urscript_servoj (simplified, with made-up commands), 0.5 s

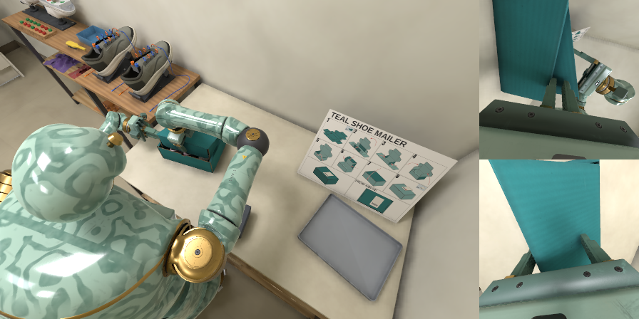R joints 107 11 -93 98 110 -104 32, 514 18 126, 24 1 -97, 97 -2 24, 81. L joints 34 31 -14 90 148 -96 43, 506 146 111, -2 -100 -7, 1 -7 100, 12. Torso joints 206. Base. Camera 70 -334 840, 50 15 -85, 30 -95 1
right: servoj([1.8590, 0.1840, -1.6246, 1.7097, 1.9252, -1.8127, 0.5534])
right: rq_move(67)
left: servoj([0.5974, 0.5455, -0.2427, 1.5721, 2.5747, -1.6784, 0.7488])
left: rq_move(226)
set_torso([0.206])
set_base([0.000, 0.000, 0.0000])

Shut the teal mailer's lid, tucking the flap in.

right: servoj([1.8377, 0.1734, -1.6138, 1.6524, 2.0577, -1.8213, 0.5049])
right: rq_move(9)
left: servoj([0.5978, 0.5496, -0.2458, 1.5742, 2.5658, -1.6813, 0.7504])
left: rq_move(220)
set_base([0.000, 0.000, 0.0001])
